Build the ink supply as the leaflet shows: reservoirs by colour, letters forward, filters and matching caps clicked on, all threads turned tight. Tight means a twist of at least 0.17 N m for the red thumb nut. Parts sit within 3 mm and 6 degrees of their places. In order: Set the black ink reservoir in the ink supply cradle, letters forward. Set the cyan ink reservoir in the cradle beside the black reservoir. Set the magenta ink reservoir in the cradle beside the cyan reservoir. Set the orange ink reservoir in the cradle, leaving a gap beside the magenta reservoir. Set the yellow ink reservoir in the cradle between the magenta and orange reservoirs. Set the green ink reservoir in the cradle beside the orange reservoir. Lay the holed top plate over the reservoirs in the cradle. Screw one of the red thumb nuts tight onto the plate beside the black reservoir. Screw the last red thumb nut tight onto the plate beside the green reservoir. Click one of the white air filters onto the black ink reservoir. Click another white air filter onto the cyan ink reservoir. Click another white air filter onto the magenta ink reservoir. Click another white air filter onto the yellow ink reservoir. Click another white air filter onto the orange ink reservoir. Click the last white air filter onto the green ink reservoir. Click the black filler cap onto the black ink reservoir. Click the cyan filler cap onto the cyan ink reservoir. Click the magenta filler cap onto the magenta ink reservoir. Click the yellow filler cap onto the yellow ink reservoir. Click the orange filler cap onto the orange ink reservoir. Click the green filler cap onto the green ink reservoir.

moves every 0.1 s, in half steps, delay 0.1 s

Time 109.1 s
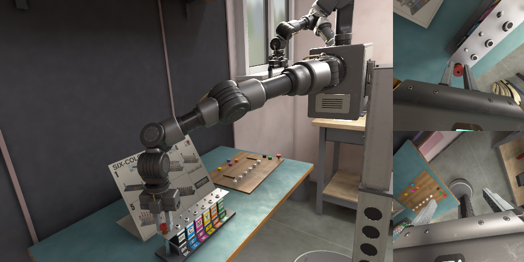C517 R617548627500600500589500545110e677463640 L459625409501600501596500473023e516535428

L495502490499556501500
L494502492500588503500e499502499
L493502490500616503500e500502500
L493502490500628503500e499506501
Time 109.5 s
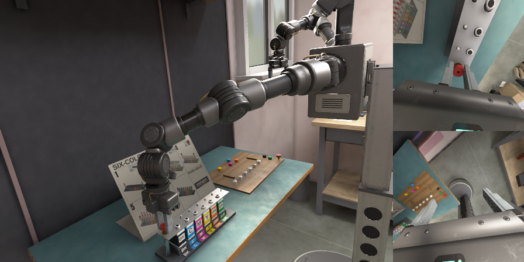C517 R617548627500600500589500545110e677463640 L459625409501600500574500432023e516535428

R497500497 L491502492500630503500e501500499
L491502492500630503500e501502499
L491502495500630503500e503500497
L491502495501632501500
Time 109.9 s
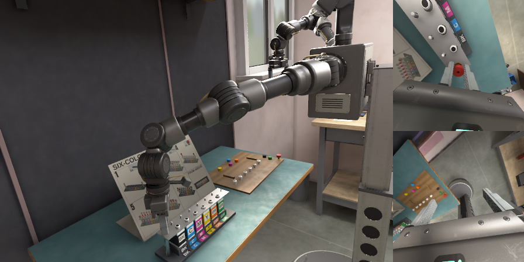C517 R617548626500600500589500545110e677463640 L460625408501600500497500400023e516535428

L490502496501632501500e499500501
L491502497501632501500e500500500
L491502497501632501500e500498497
L493502499501632501500e503488491
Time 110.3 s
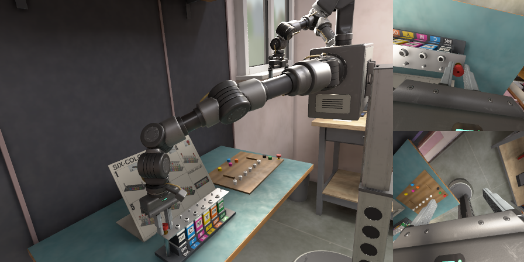C517 R617548626500600500589500545110e677464640 L459625408501600499421500439023e516535428

L494502500501610501500
L494502500503564500500
L496502502503524500500
hold
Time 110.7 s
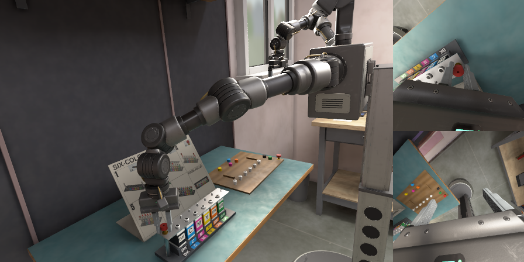C517 R617548626500600500589500545110e676463640 L459625407500600500400500495023e516533427

hold
L497502500500500500500
hold
hold
hold
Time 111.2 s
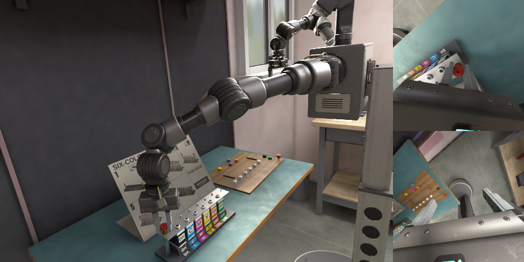C517 R617548626500600500589500545110e677463640 L459625407500600500400500497023e516533427

L497502500500498500511
hold
L496502502
hold
L499500501500496500500
L500498500500464500500
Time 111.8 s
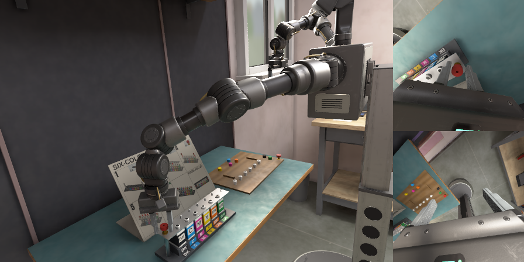C517 R617548626500600500589500545110e677463640 L458626408500600500400500496034e516533427

L501498501500418500500
L500498500500382500500
L500500500500368500500
L500500500500368500500
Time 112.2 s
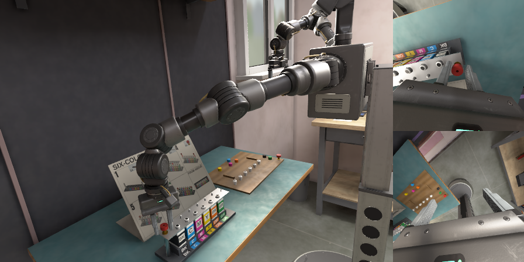C517 R617548626500600500589500545110e677463640 L458625408500600500412500453034e516535429

L501500499500368500500
L501500501500368500500
L501500501500370500500
L501500501499368499500e496514519
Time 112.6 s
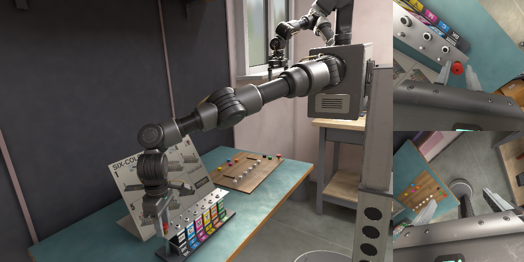C517 R617548626500600500589500545110e677463640 L458625408500600501480501402034e514541434

L500498500499370499500e500502506
L500498500500368500500e500496497
L500498500500368500500
L501500499500368500500e499502501
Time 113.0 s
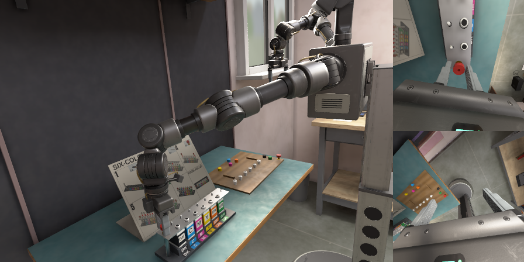C517 R617548626500600500589500545110e677463640 L458625408500600500562500421034e514542436

L500500500500368500500e500498497
L500500500500368500500e503494491
L501500501501368499500
L500500500500370500500e500500500
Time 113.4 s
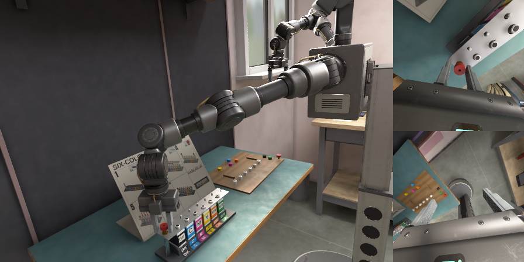C517 R617548626500600500589500545110e677463640 L458625408500600500600500498034e514542436

L500500500500370500500e500498497
L500498500500368500500e501496496
L500498500500368500500e499500501
L500498500500368500500e500498500
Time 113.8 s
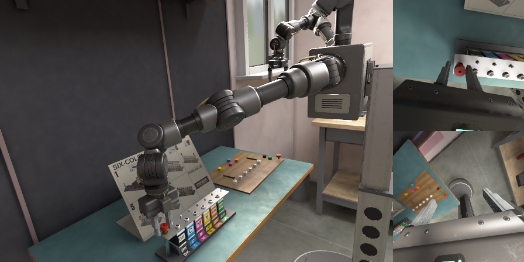C517 R617548626500600500589500545110e677463640 L458625408500600500567500575034e514542436

L501500501500368500500e500500500
L501500501500368500500e500500500
L500500500500366500500e500500500
L500498500500368500500
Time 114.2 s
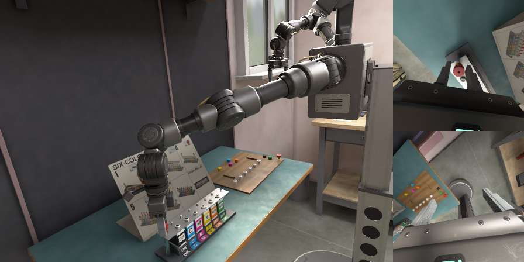C517 R617548626500600500589500545110e677463640 L458625408500600500485500599034e514542436

L500498500500370500480e499502504
L501500501500402500500
L500500500500450500500
L499500501
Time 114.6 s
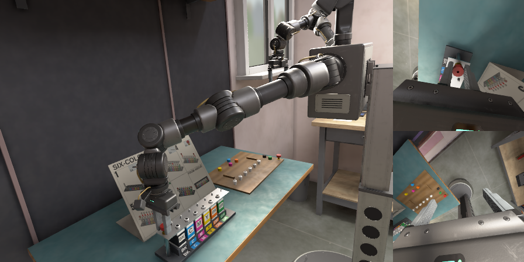C517 R617548626500600500589500545110e676463640 L459625408500600500418500557024e514543436

hold
L499500501501536501500
L499502501501582501500e508480471
L499502501501618501500
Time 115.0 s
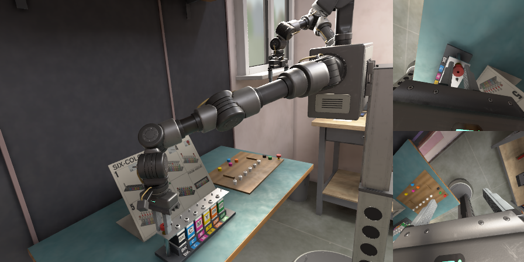C517 R617548626500600500589500545110e677463640 L459625408500600500418500557024e514542436

L500502500501632501500
L500502500501634501500
L500502500501634499500
L501502499501632499500
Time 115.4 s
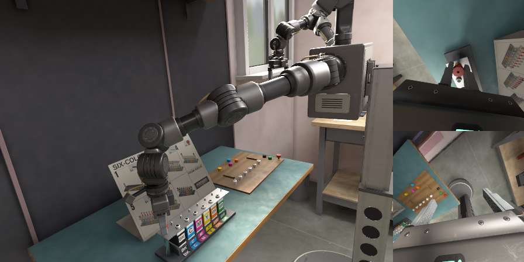C517 R617548626500600500589500545110e677463640 L458625408500600500485500599024e515537430

L500502497500632500500e503494491
L501502496500630500500e501500496
L500502494500630500500
L500502494500632500500e500502500
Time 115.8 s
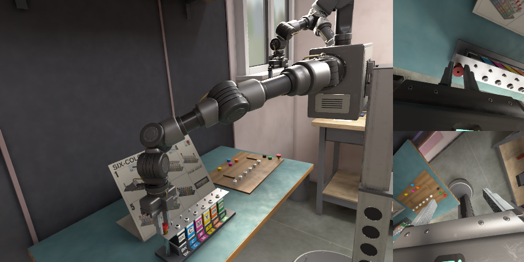C517 R617548627500600500589500545110e677463640 L458625409500600500566500575024e516535428

L498502493500630500500
L498502493500632500500e499508504
L497502492500630500500
L497502492500610500500e497504503
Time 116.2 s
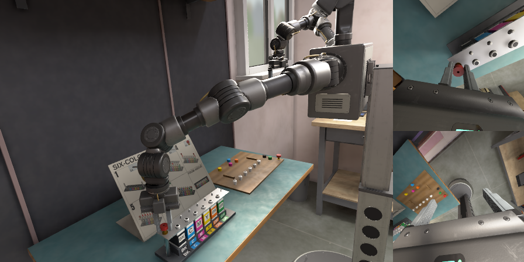C517 R617548627500600500589500545110e677463640 L459625409500600500600500497024e516535428

L494502492500578500500e497504506
L494502492500552500500e499506507
L494502492499544501500e499504501
L494502492499544501500
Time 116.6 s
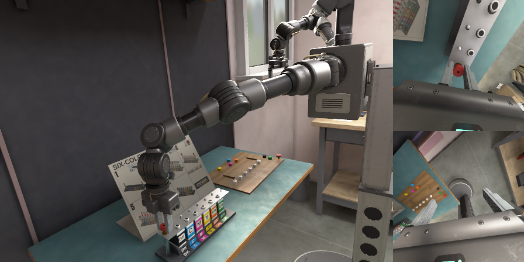C517 R618548627500600500589500545110e677463640 L459625409501600501582500442024e516535428

L493502493499544501500
L493502493499566501500e499502504
L493502493500598503500e497506503
L493502493500622503500e499504501
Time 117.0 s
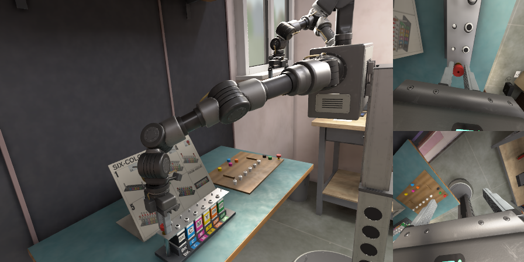C517 R617548627500600500589500545110e677463640 L459625409501600501558500418024e516535428

L491502495500630503500
L491502495500630503500e499500499
L490502496501632501500e499502504
L491502497501632501500e500504503
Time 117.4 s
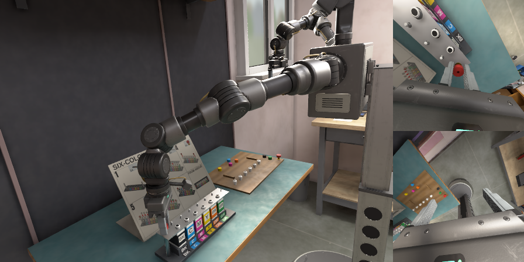C517 R617548626500600500589500545110e676463641 L460625408501600500479500402024e516535428

L491502497501632501500e500500500
L493502499501630501500e501496496
L492502500501630501500
L494502500503598500500
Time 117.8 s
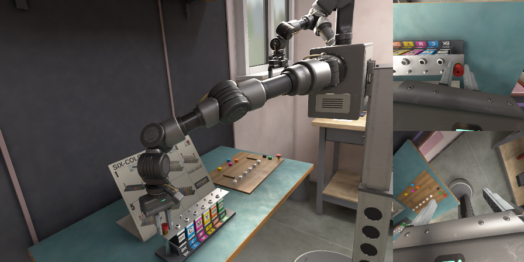C517 R617548626500600500589500545110e676463640 L459625408501600499412500453024e516535428

L496502502503550500500
L496502502
hold
L496502502501500501500
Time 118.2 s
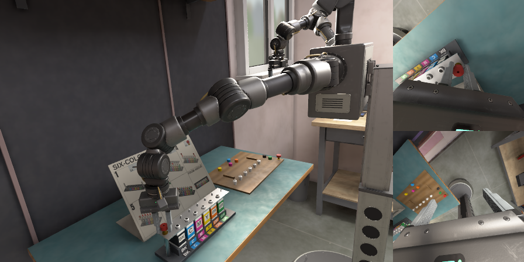C517 R617548626500600500589500545110e676463640 L459625408500600500400500495024e516533427

hold
hold
hold
L500500500500500500500
hold
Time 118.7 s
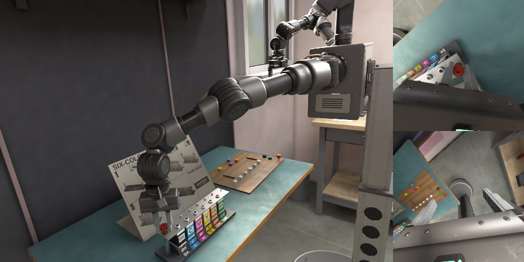C517 R617548626500600500589500545110e676463640 L459625408500600500400500496024e516533427

hold
hold
L499500501500498500510
hold
L499500501500500500500
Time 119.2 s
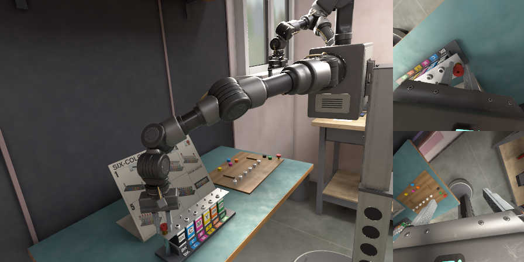C517 R617548626500600500589500545110e677463640 L459625408500600500400500496024e516532426

hold
L501500499500492500500
L500500500501450501500
L497500500501404501500
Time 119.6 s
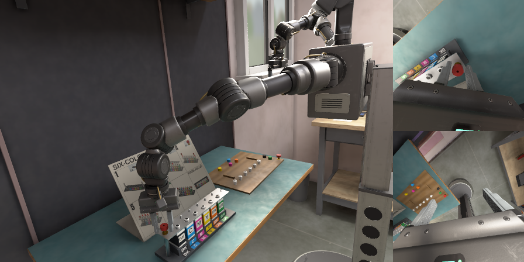C517 R617548626500600500589500545110e677463640 L459626408500600500400500495034e516533427

L497500500500374500500
L499500501501370499500
L500500503500368500500
L500500500500370500500
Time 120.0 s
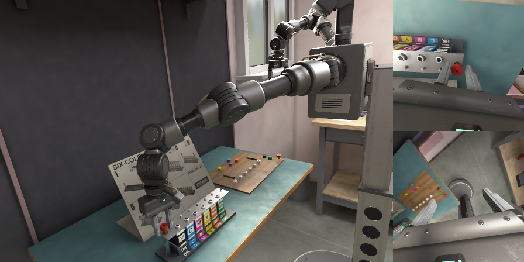C517 R617548626500600500589500545110e677463640 L458626408500600500429500430034e515537430

L503500500500368500500
L501500499500370500500
L500500500500368500500e496510513
L500500500500370497500
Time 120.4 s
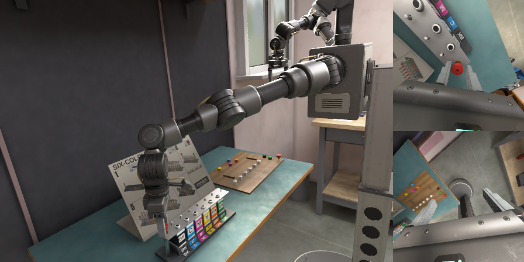C517 R617548626500600500589500545110e676463640 L458626408499600500508500400034e514542435

L501500501501368499500e500500500
L500498500500368500500e500496497
L500498500500368500500e501496496
L500498500500368500500e499500501
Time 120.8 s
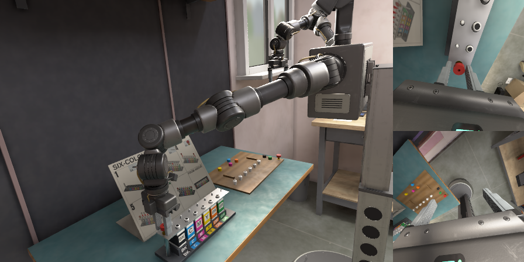C517 R617548626500600500589500545110e677463640 L458626408500600501581500442034e514542436

L500500500500368500500e500500500
L500500500500368500500e500498497
L501500501501368499500
L500498500501368499500e499500501
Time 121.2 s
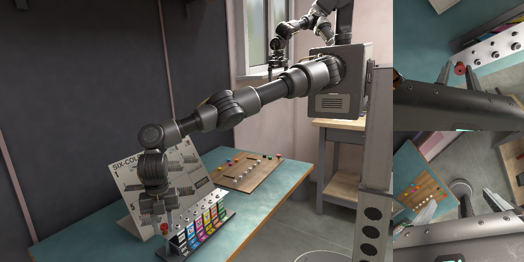C517 R617548626500600500589500545110e676463640 L458626408500600500599500515034e514542436

L500500500500368497500e500496497
L500500500499370499500e500496497
L501500501500370500500e499502501
L501498501500370500500e500500500
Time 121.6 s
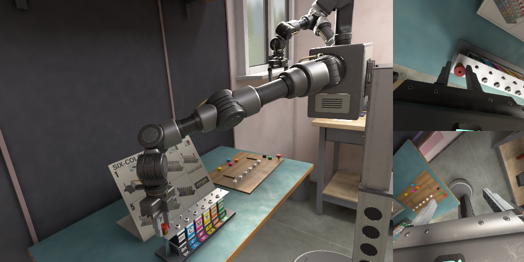C517 R617548626500600500589500545110e677463640 L458626408500600500542500591034e514542436

L500498500500368500500e501498499
L500498500500368500500e499500501
L500500500500368500500e501502501
L500500500500376500480
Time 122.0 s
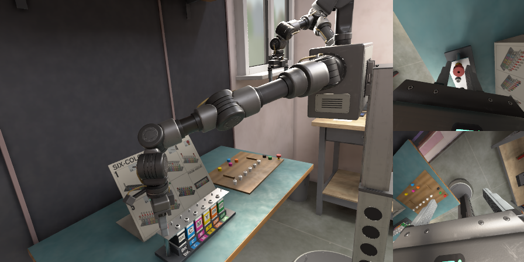C517 R617548626500600500589500545110e677463640 L458625408500600500468500595034e514542436

L500500500500418500500
L500500500500462500500
hold
L499500501500508500500
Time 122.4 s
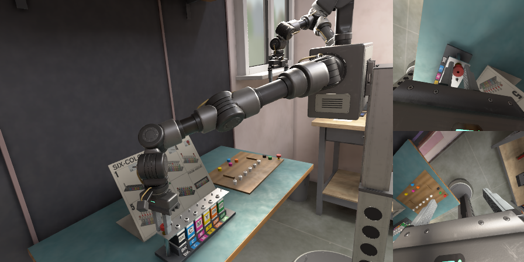C517 R617548626500600500589500545110e676463640 L458625408500600500414500552023e514543437

L499502501500550500500
L499502501500596500500
L500502500500624500500
L500502500500632500500
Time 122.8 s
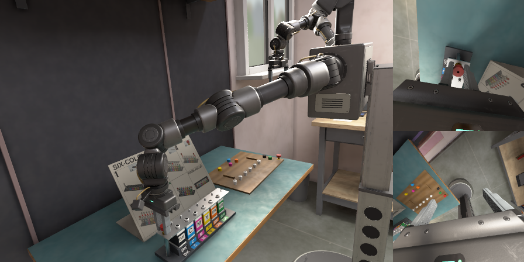C517 R617548626500600500589500545110e676463640 L458625408500600500432500574023e514542435

L500502500500632500500
L501502499501634501500
L501502499500632500500e505484483
L503502497500632500500
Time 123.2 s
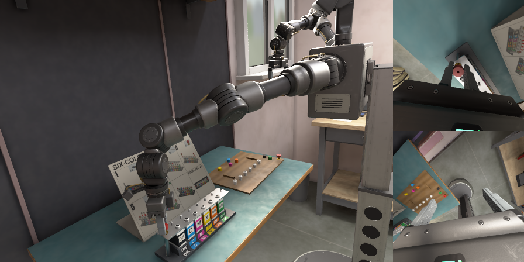C517 R617548626500600500589500545110e677463640 L458625408500600500503500600023e515536430

L501502496500632500500e500500497
L500502494500632500500
L500502494500630500500e500506503
L498502493500624500500
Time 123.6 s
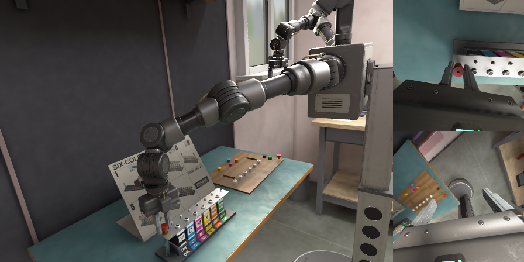C517 R617548627500600500589500545110e677463640 L458625409500600500579500561023e516535428

L497502492500598500500e502506504
L497502492500568500500e499504504
L495502490500550500500e497506506
L495502490500544500500e499504504
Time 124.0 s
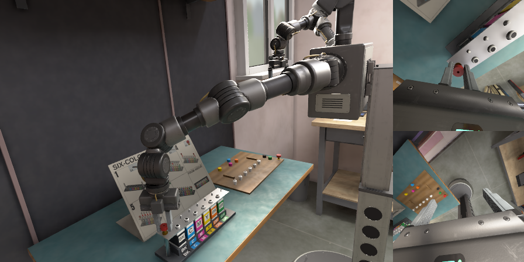C517 R618548627500600500589500545110e677463640 L459625409500600500599500488023e516535428

L495502490499544501500e499506501
L495502490499548501500
L493502490499576501500e499502504
L493502490499604501500e500500503
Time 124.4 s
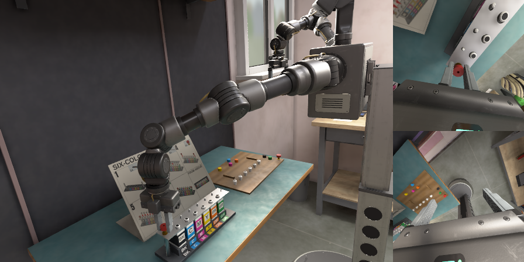C517 R617548627500600500589500545110e677463640 L459625409501600501591500458023e516535428

L493502490499626501500e500500503
L491502492500630503500e500502500
L491502492500632503500e500502500
L490502493500626503500e500504503
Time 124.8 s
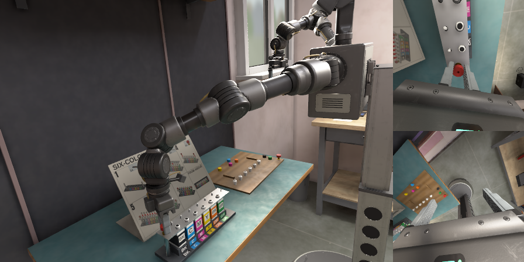C517 R618548627500600500589500545110e676463640 L460625409501600500537500407023e516535428

L491502495500600503500
L490502496500568503500
L490502496500550503500e500502500
L491502497500544503500e500508503
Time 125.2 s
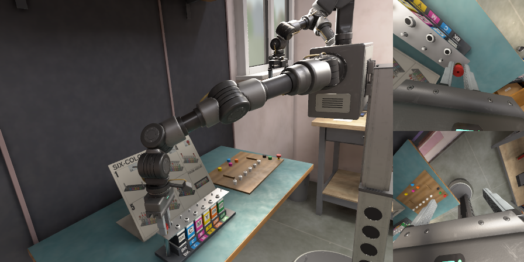C517 R617548626500600500589500545110e676463641 L460625408501600500470500405023e516535428

L490502499501542501500e500506506
L490502499501548501500e499498501
L490502499501576501500e501500501
L492502500501606501500e499500501
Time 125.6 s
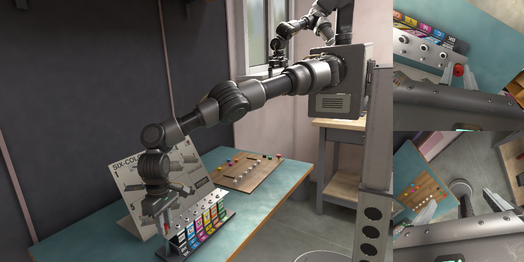C517 R617548626500600500589500545110e676463640 L460625408501600500447500415023e516535428

L492502500503626503500
L493502502503624503500
L493502502501584501500
hold
